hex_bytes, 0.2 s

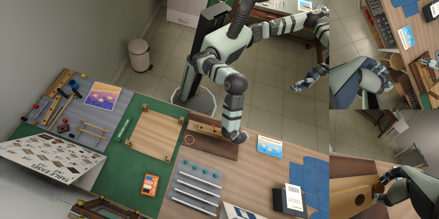R 466 917 242, 0 100 -1, 94 0 33, 32, tips 12 17 104, 20 63 105, 5 62 105, -8 34 55. L 752 717 479, -93 28 -26, -34 -91 24, 20, tips 12 -23 105, 18 -55 105, 4 -55 105, -10 -56 102. Base. Camera 962, 3 91 42, 100 -3 0

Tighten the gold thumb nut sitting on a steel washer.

80C8058037FE7FD3F2986800800800800800800800800800800800800800800800800800800C32800800800800800800800800800800800800800800800
